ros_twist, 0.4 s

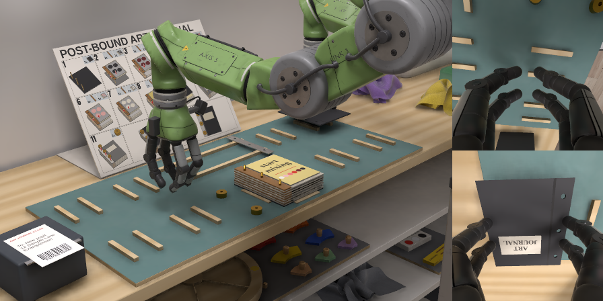R 587 -337 55, 0 0 -100, 0 100 0, 94, tips 18 -55 147, 18 55 146, -18 55 147, -18 -57 146. L 441 228 86, 0 0 -100, -100 -10 0, 15, tips 18 15 146, 18 -16 147, -18 -15 147, -18 15 146. Base. Camera -496 939 626, 69 -62 -38, -67 -74 -2

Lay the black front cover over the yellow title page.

right_twist: {linear: {x: -0.037, y: 0.062, z: 0.043}, angular: {x: 0.00, y: 0.00, z: 0.00}}
right_gripper: {position: 0.079}
right_thumb: {thumb_x: 0.000, thumb_y: 0.000, thumb_z: 0.000}
right_index: {index_x: 0.000, index_y: 0.000, index_z: 0.000}
right_middle: {middle_x: 0.000, middle_y: 0.000, middle_z: 0.000}
right_ring: {ring_x: 0.000, ring_y: 0.000, ring_z: 0.000}
left_twist: {linear: {x: 0.000, y: 0.000, z: 0.000}, angular: {x: 0.00, y: 0.00, z: 0.00}}
left_gripper: {position: 0.015}
left_thumb: {thumb_x: 0.000, thumb_y: 0.000, thumb_z: 0.000}
left_index: {index_x: 0.000, index_y: 0.000, index_z: 0.000}
left_middle: {middle_x: 0.000, middle_y: 0.000, middle_z: 0.000}
left_ring: {ring_x: 0.000, ring_y: 0.000, ring_z: 0.000}
cmd_vel: {linear: {x: 0.000, y: 0.000}, angular: {z: 0.000}}
